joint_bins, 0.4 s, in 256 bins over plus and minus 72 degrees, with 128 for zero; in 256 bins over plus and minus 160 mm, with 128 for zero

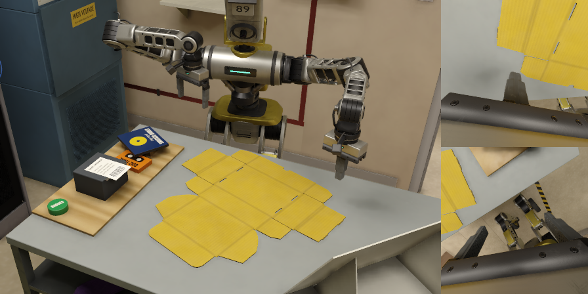R joints 130 46 -95 131 -53 91 114, 264 -139 139, -1 -1 -100, -50 -87 1, 110. L joints 118 36 -127 48 -60 92 -25, 563 376 107, 0 0 -100, -50 -86 0, 0. Torso joints 279. Camera 1773 285 933, -83 -18 -54, -22 98 1

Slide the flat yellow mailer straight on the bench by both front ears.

119 109 122 120 116 116 134 156 119 136 133 143 120 117 136 0 128
